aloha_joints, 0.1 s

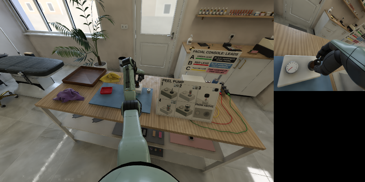R joints -8 61 56 -27 -90 43, 875 32 142, 0 1 -100, 75 -66 -1, 30, tips 19 31 149, 31 81 150, 8 81 149, -14 49 79. Torso joints 553. Camera 114 4 691, 75 3 -66, 4 -100 0
[-0.138, 1.064, 0.969, -0.464, -1.577, 0.755, 0.26, 0.019, 0.031, 0.149, 0.031, 0.081, 0.150, 0.008, 0.081, 0.149, -0.014, 0.049, 0.079, 0.553]

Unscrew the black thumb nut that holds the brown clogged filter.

[-0.168, 1.137, 0.806, -0.567, -1.606, 0.976, 0.26, 0.019, 0.031, 0.149, 0.031, 0.080, 0.150, 0.008, 0.080, 0.149, -0.014, 0.048, 0.079, 0.553]
